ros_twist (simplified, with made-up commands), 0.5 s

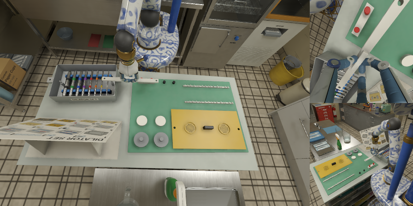R 395 -85 116, -5 0 -100, 100 6 -4, 8, tips 0 -18 147, 6 6 145, -7 6 144. Base. Camera 811 1 732, -42 7 -91, -2 100 8

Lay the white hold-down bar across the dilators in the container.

twist: {linear: {x: -0.003, y: -0.226, z: -0.001}, angular: {x: 0.00, y: 0.05, z: 0.05}}
gripper: {position: 0.000}
thumb: {thumb_x: 0.000, thumb_y: 0.000, thumb_z: 0.000}
index: {index_x: 0.004, index_y: -0.001, index_z: 0.001}
middle: {middle_x: -0.002, middle_y: -0.001, middle_z: 0.000}
cmd_vel: {linear: {x: 0.000, y: 0.000}, angular: {z: 0.000}}
